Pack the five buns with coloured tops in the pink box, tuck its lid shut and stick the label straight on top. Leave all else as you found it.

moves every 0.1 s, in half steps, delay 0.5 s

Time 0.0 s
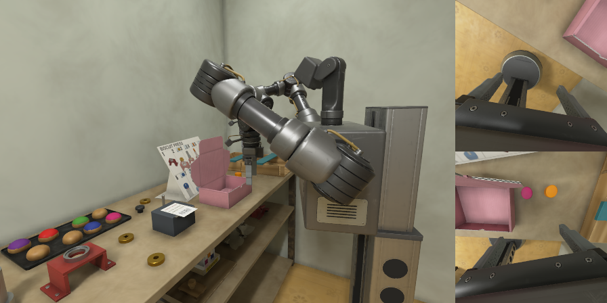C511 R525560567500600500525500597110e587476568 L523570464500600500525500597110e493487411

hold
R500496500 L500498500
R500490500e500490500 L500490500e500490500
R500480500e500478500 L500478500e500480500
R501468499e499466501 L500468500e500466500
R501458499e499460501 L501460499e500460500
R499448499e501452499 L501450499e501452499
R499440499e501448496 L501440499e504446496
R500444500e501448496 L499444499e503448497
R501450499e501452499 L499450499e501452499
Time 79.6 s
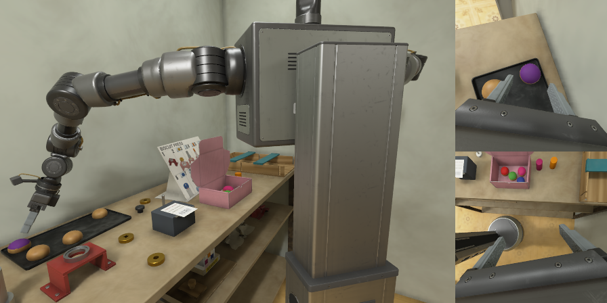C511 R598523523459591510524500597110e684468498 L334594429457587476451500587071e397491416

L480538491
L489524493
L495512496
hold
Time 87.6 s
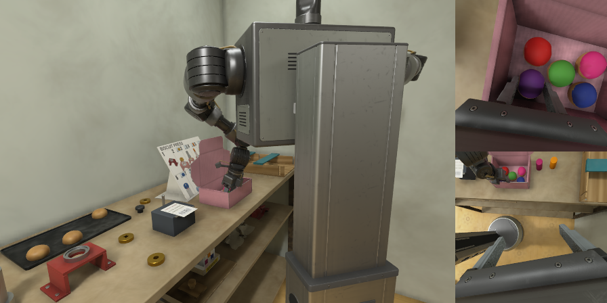C511 R598523523459591510524500597110e684468498 L498608511472595516551501586050e474500497

hold
hold
hold
hold
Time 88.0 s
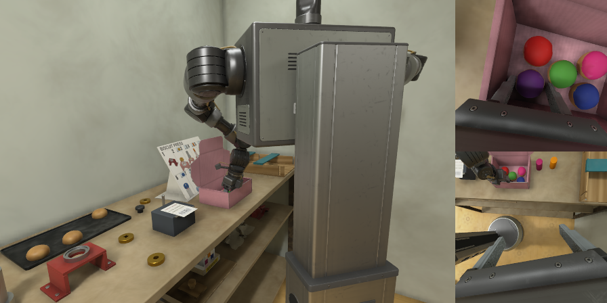C511 R598523523459591510524500597110e684468498 L498609511472595517551500586062e473501496

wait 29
L500486500
L500470500
L502446499
L501428497500498500500
L501410495502486496500
L500402493507474491497e474420504
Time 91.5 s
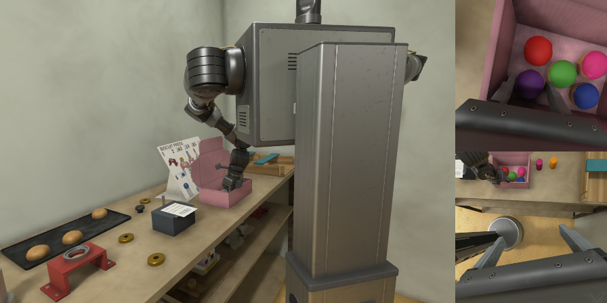C511 R598523523459591510524500597110e684468498 L498609511472595517551500586062e473501496

L497412488510458485500e468426498
L495432487512448481496e465436495
L494454485513442478500e463458492
L493464488513442478500
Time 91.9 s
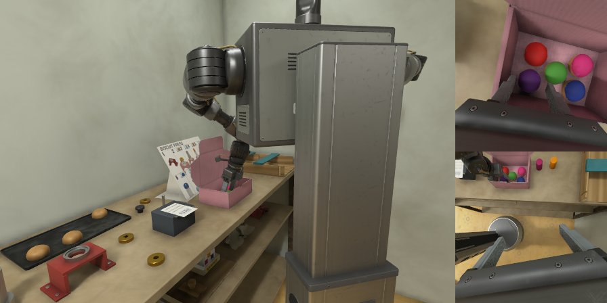C511 R598523523459591510524500597110e684468498 L498598510472595517550499587062e472495497

L493472488511440479500
L493476488508440479496
L495480487508442479500
L493482488508442479500
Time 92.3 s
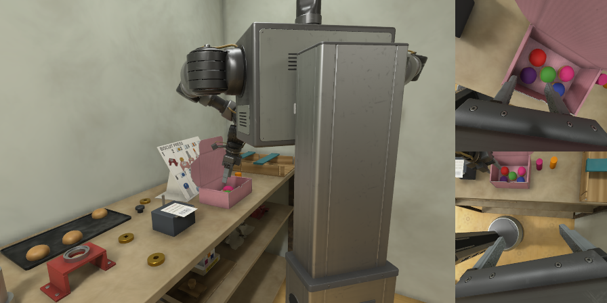C511 R598523523459591510524500597110e684468498 L498582508477596516523489597057e466481497

L493484488507442480500
L491484489504440479497
L492482491504440479500
L490480492504440479500e459490478
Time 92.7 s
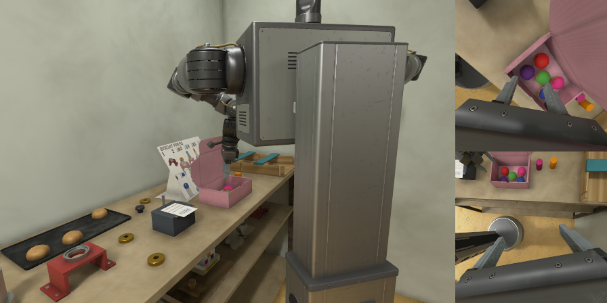C511 R598523523459591510524500597110e684468498 L497577506485598516482482597053e458477494

L490478492502440480500
L489478493499440479496
L488476495499440479500
L486476497497440479500
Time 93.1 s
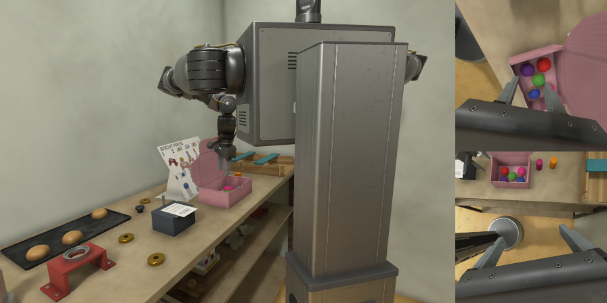C511 R598523523459591510524500597110e684468498 L495573504492599515444483581050e449476491

L487474498497440479500
L487472498495440480497
L487470501493440481500
L485468502493442481500e458484465
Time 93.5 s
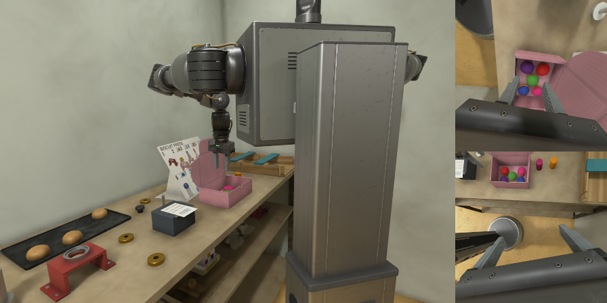C511 R598523523459591510524500597110e684468498 L494570503499599515418490557046e441475486

L483466503490442480500e462482464
L481466504490442480497
L482464506489442481500
L480464505489442481500
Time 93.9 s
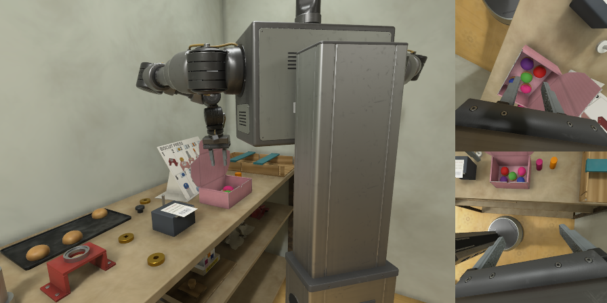C511 R598523523459591510524500597110e684468498 L491564502508599514401506515043e432473480

L481462504487440482500
L482464501488440484500
L484464500488440484500
L485466498486442485500
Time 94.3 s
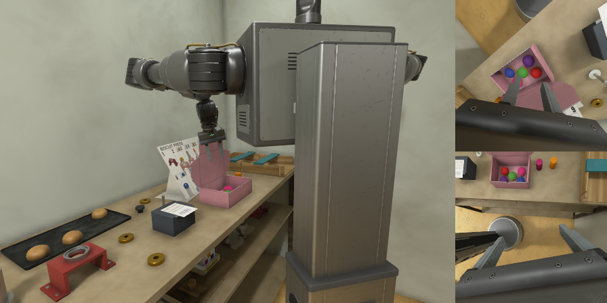C511 R598523523459591510524500597110e684468498 L488558503516598513405519475040e424471473

L484464496486440485500e478482467
L485464495486440485500
L484464493486440485500
L486464492486440485500
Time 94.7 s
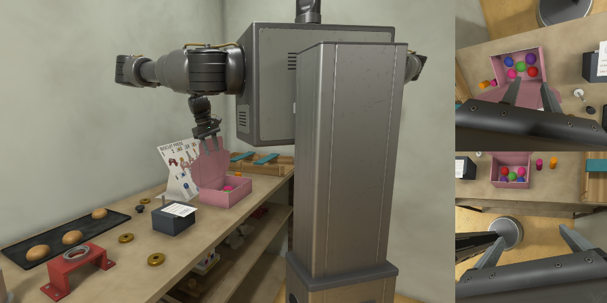C511 R598523523459591510524500597110e684468498 L484550504522597513425525439040e418469466

L484464493486440485500
L484464493488440484500
L486464492486440485500
L487464489486440485500
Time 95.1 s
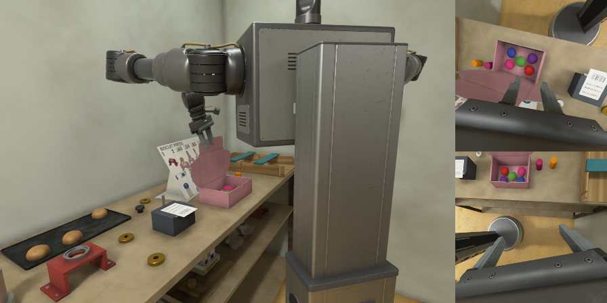C511 R598523523459591510524500597110e684468498 L481543503527595514458525413040e414466459

L487464489486442485500
L487464489488442484500e485486463
L488466488488444484500
L488470488488450484500
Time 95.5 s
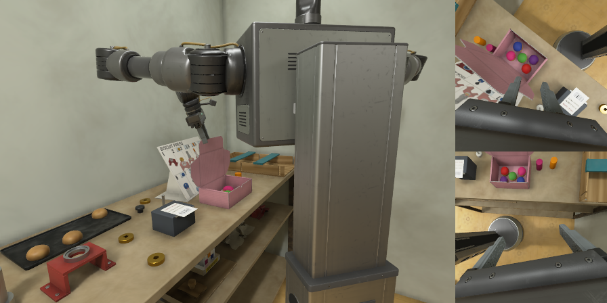C511 R598523523459591510524500597110e684468498 L478536501531593518498519402040e410465452

L492478491490462487500
L494486494493474492500
hold
L500496500
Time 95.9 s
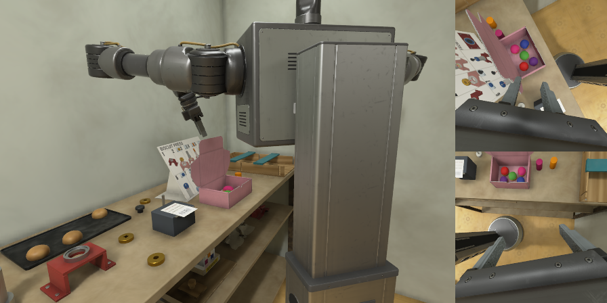C511 R598523523459591510524500597110e684468498 L476530500533592522533510406040e406464446

hold
hold
hold
B500500497
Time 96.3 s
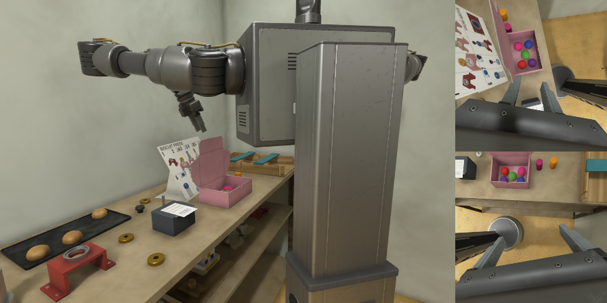C511 R598523523459591510524500597110e684468498 L474526498534591525559500419040e404462441

B498500488
B496500475
R503500498 L503500501 B493500460
B492500448
B490501437
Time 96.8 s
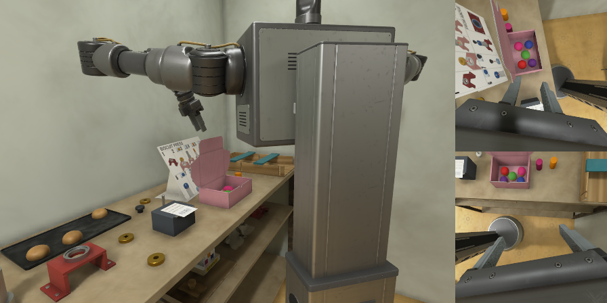C511 R598523523459591510524500597110e684468498 L474525498534591525559500419040e404462440

R506500498 L504498499 B489501430
B488501424
B487501421
B487501419
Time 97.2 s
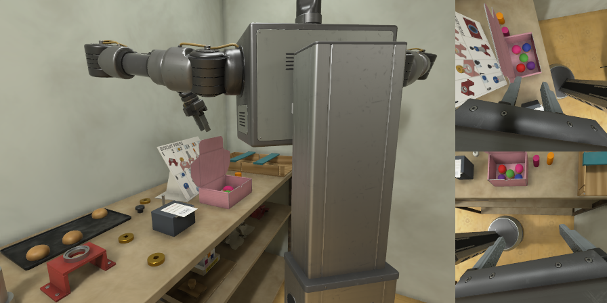C511 R605523519460591512530500595110e690468489 L480526501536591523554500416040e407462448

B487501421
B488501425
B489501433
B491501441
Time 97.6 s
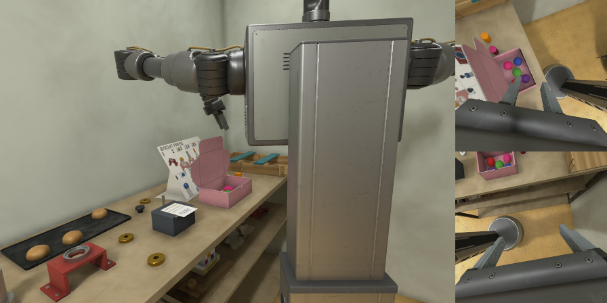C511 R625523505462591519545500589110e705468457 L499525509539591517539500408040e420462472

R496498503 B493500453
B494500464
L497502501 B496500478
B499500490
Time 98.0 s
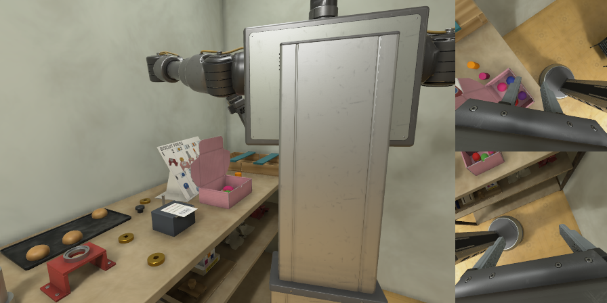C511 R650523479468591528566500575110e714468417 L528525515542591506515500401040e440462496

R497500503 L496500500 B506500498
B516500500
B527500498
B537500497
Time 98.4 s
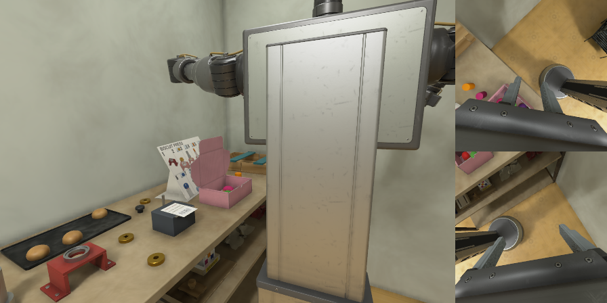C511 R660523463472591532575500566110e716468392 L544525515542591501502500400040e455462509

B546500496
B555500496
B562500495
B566500495
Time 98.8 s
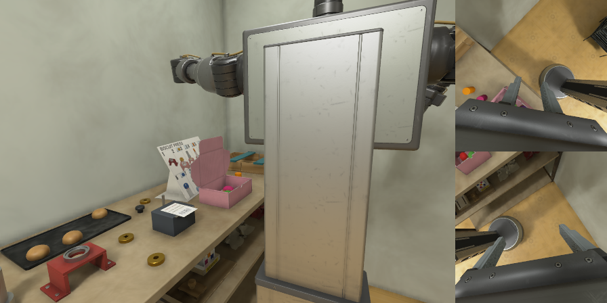C511 R662522461473591533577500563110e716468391 L547525516542591500499501400040e458462512

B570500495
B572500495
B572500495
B571500495
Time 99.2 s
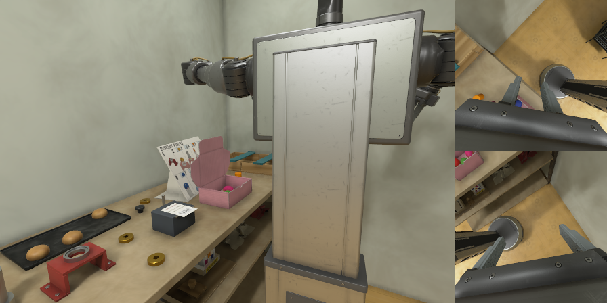C511 R671523477474591533578500563110e724468406 L557525533542591500498500400040e466462529

B567500495
B561500495
B554500495
B546500496
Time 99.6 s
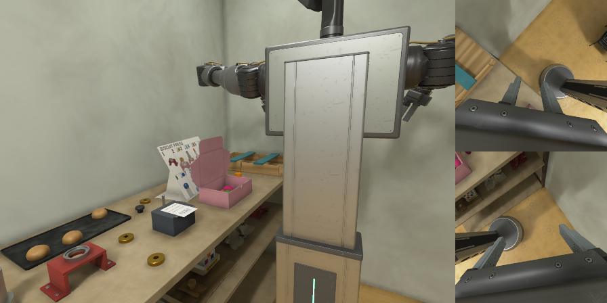C511 R684523501474591533579500562110e737468429 L571525558542591499497500400040e480462556

B538500497
B528500498
B517500499
hold
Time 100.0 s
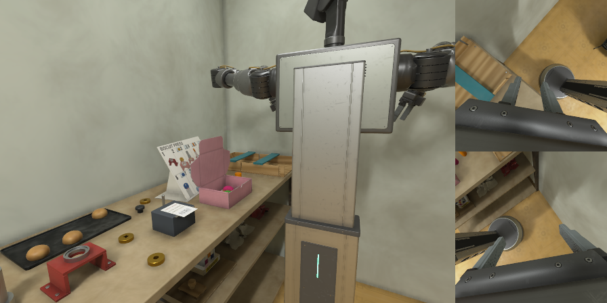C511 R698523525474591533579500561110e749468452 L585526584542591498495500400040e495462582

B500500505
B499500512
B500500521
L499502504 B500500528
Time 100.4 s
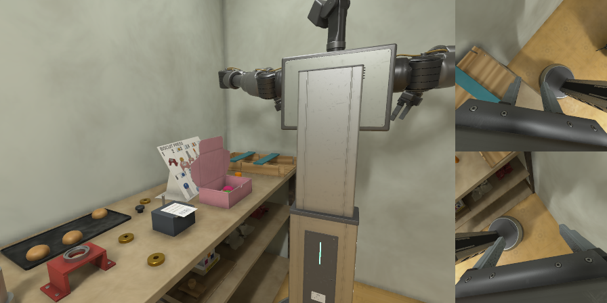C511 R706523539474591533580500560110e757468465 L594526598542591498495500400040e503462597

B500500534
R498500504 B500500540
B500500546
R497498496 L495498496 B500500553
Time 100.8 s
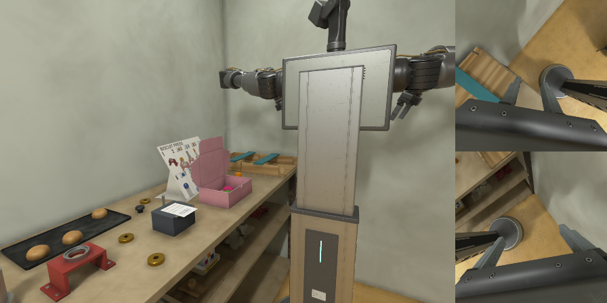C511 R706523540474591533579500561110e757468468 L593525598542591498495500400040e503462598

B500500558
B500500563
R498500503 L499500502500498500500 B500500568
B500500573
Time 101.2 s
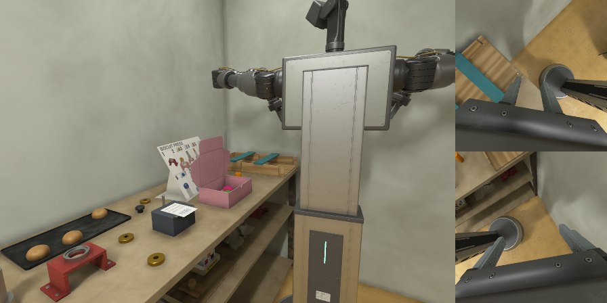C511 R699523550471591531574500568110e757468482 L582526598542591502504500400040e492462588

B500500577
B500500581
B500500583
R500500500 B500500587
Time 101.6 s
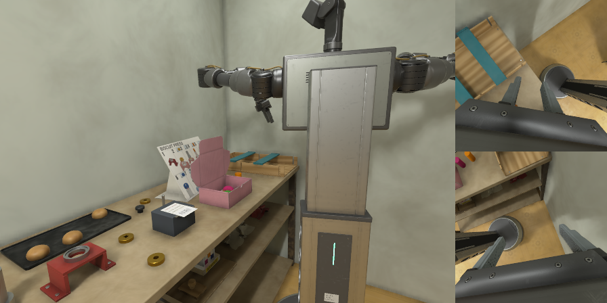C511 R685523565467591526562500579110e753468508 L561525593541591509520500402040e474462570

B500500588
L499500498 B500500589
L499500498 B499500589
B499500589
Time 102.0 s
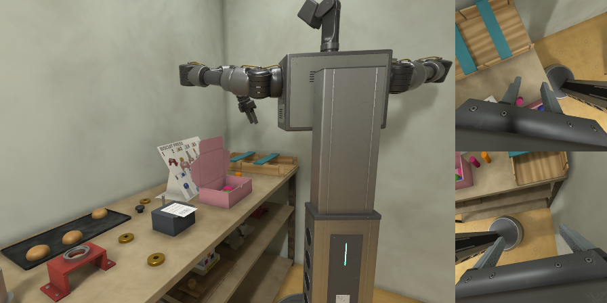C511 R663523582462591518544500590110e742468540 L536525583538591518542500409040e456462541

B500500589
B500500590
B500500587
B500500585
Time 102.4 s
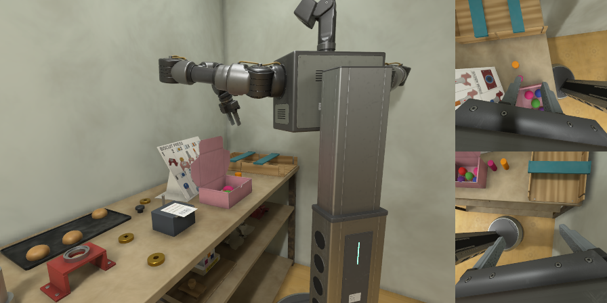C511 R633523595459591508520500598110e720468574 L510525564533591527563500422040e443462503

B500500582
B500500580
B500500575
B500500570
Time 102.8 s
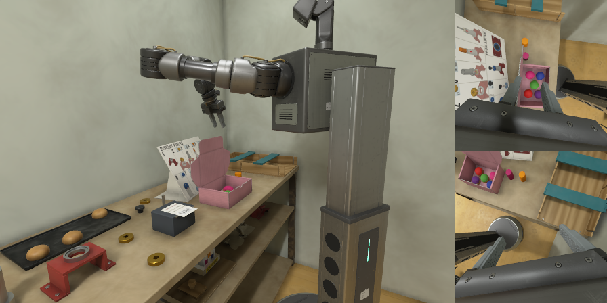C511 R601523599458591497494500600110e690468601 L489525538525591534581500441040e440462463

B500500565
B500500560
L502500502 B500500555
R502500500 B500500550
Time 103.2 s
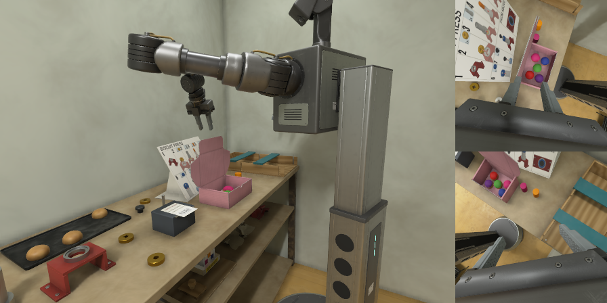C511 R570523596460591488471500596110e657468619 L476525511516591539592500461040e446462425

R502500500 B500500543
B500500536
B500500529
B500500522
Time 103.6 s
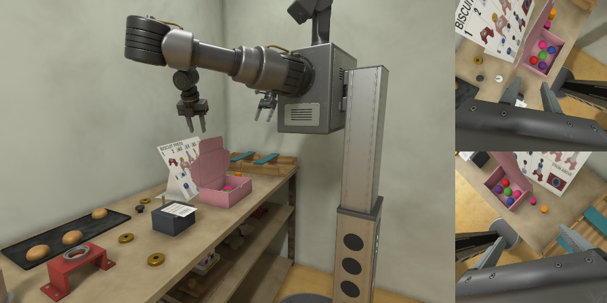C511 R547523588463591480453500588110e628468627 L471525487508591541598500479040e457462398

R503500503 L501498503 B500500515
L501498503500502500500 B500500507
hold
R502500501 L501500503
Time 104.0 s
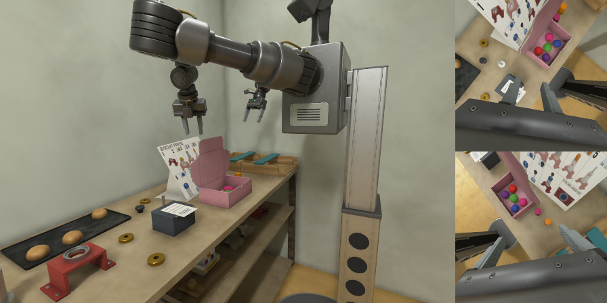C511 R533523581466591476442500582110e607468630 L470526471503591542600500492040e468462380

hold
hold
hold
E498500
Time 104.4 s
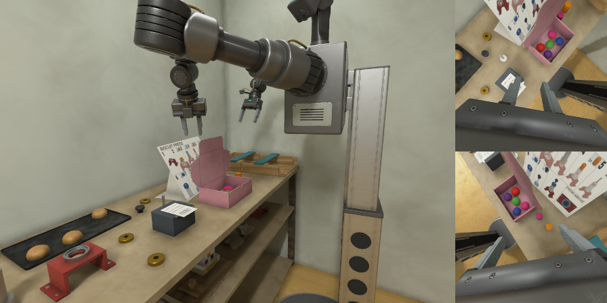C511 R528523578467591474439500579110e600468630 L470525465501591542600500497040e472462374

E481500
E452500
E417500
E386500
E366500
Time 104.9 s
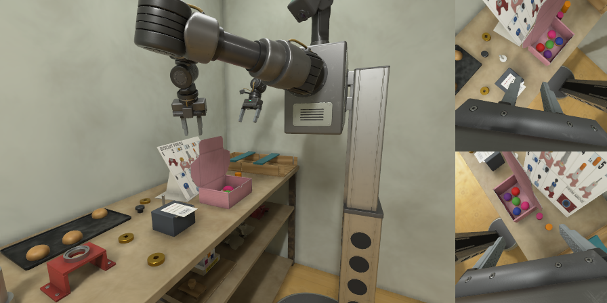C511 R528523578467591474439500579110e600468630 L470525465501591542600500496040e472462375

E362500
E373500
E399500
E435500
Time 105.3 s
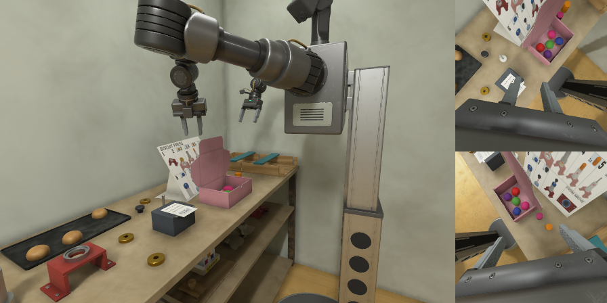C511 R528523578467591474439500579110e600468630 L470525465501591542600500496040e472462375

hold
hold
hold
hold
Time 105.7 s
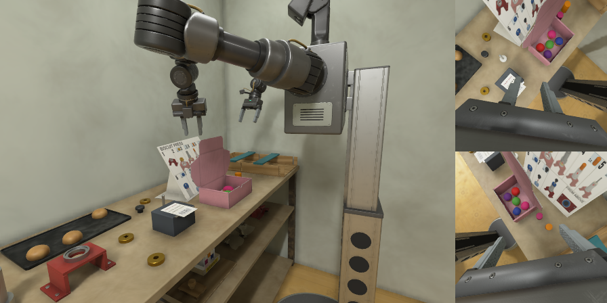C511 R528523578467591474439500579110e600468630 L470525465501591542600500496040e472462375

hold
hold
R494510499497498502500 L497506507504502500500
R486522500493494507495 L493516516508506497500
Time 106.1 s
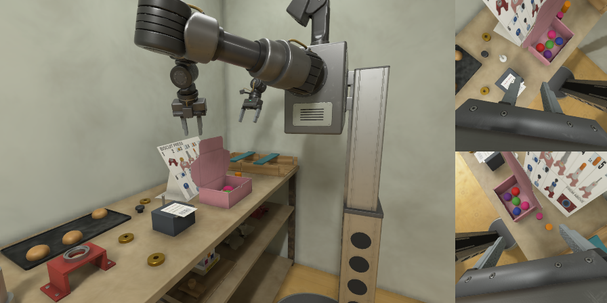C511 R528523578467591474439500579110e600468630 L470525465501591542600500496040e472462375

R474542500485488514500 L488534531516512495500
R463556502479484520473 L485548547524518492496
R462562503478484521500 L479562560531524490500
R463558502479486520470 L475568570536526489491
R467552500480486517500 L473574571538528488500
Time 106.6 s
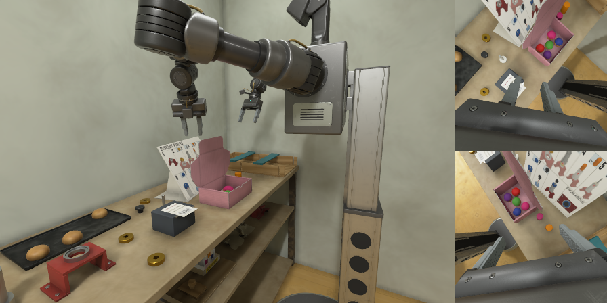C511 R527524578466590473438501578110e600469630 L470526466502590544600500495040e472463375

R468548498482486516470 L473574571538528488500
R472544501482486516500 L473574571539528490500
R472546501483488518483 L475572570539528490500e478570563
R471550502483488518500 L478566563536526489500e481564568
